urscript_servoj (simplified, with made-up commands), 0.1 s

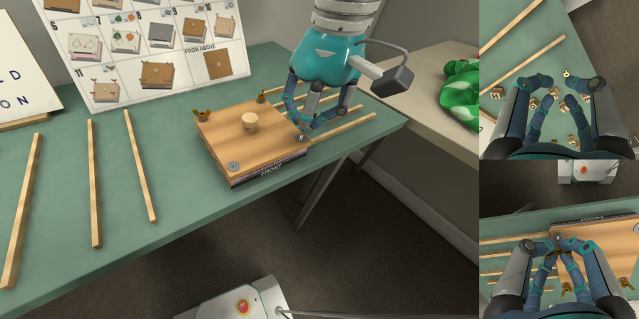R joints 53 55 -66 125 -112 88 -147, 341 -210 884, 0 0 -100, 71 71 0, 9, tips 0 -12 123, 11 0 123, 0 11 123, -12 0 122. L joints 75 90 -95 138 -101 65 -94, 295 342 930, 0 0 -100, -94 -35 0, 26, tips 0 20 123, 19 0 123, 0 -19 123, -19 0 123. Torso joints 488. Base. Head -20 50. Camera 149 -26 1077, 60 -22 -77, -34 -94 0
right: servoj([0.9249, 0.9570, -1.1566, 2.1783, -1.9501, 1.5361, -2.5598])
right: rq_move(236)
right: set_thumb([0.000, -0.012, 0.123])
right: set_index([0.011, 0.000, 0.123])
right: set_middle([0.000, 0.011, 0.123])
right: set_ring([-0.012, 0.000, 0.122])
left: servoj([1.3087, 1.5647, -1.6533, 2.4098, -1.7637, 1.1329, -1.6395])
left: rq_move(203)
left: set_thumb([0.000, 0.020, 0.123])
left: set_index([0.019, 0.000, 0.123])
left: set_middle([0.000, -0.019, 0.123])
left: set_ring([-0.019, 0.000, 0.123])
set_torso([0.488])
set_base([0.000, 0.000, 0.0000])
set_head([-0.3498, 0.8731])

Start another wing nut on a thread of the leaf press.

right: servoj([0.9212, 0.9572, -1.1587, 2.1752, -1.9544, 1.5324, -2.5614])
right: rq_move(255)
right: set_thumb([0.000, -0.007, 0.120])
right: set_index([0.005, 0.000, 0.120])
right: set_middle([-0.001, 0.003, 0.119])
right: set_ring([-0.004, -0.001, 0.118])
left: rq_move(202)
left: set_index([0.020, 0.000, 0.124])
left: set_middle([0.000, -0.020, 0.123])
left: set_ring([-0.020, 0.000, 0.123])
set_base([0.000, 0.000, 0.0005])
